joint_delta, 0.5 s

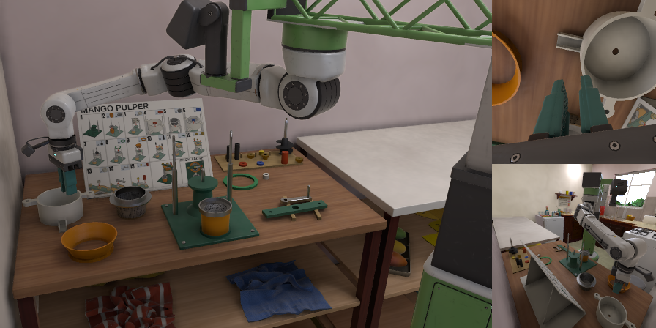R joints 0 89 -110 49 -77 74 -35, 894 286 116, -1 0 -100, 99 -13 -1, 17. Torso joints 405. Base. Camera -175 910 703, 55 -74 -40, -79 -61 4

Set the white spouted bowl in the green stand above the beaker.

R475471496430499488485503 B500500500
